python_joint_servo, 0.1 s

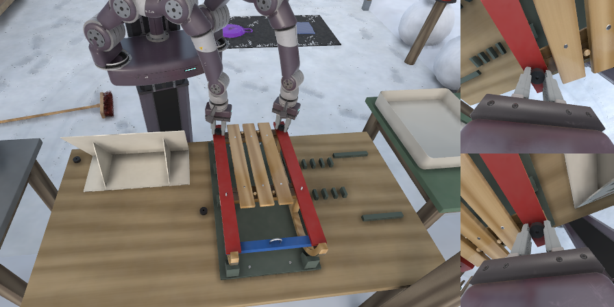R joints -53 47 24 90 0 18 -98, 301 130 177, 0 0 -100, -49 -87 0, 29. L joints 32 28 56 76 1 20 97, 369 381 178, 0 0 -100, -77 -64 0, 27. Torso joints 859. Base. Camera 1109 -171 994, -61 27 -74, 37 93 3
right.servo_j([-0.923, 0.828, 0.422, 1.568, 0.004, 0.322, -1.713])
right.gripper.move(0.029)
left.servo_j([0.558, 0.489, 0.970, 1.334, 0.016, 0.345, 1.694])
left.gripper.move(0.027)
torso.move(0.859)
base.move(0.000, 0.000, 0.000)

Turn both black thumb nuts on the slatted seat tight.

right.servo_j([-0.921, 0.826, 0.426, 1.565, 0.008, 0.323, -1.183])
right.gripper.move(0.021)
left.servo_j([0.560, 0.486, 0.970, 1.337, 0.031, 0.343, 1.144])
left.gripper.move(0.020)
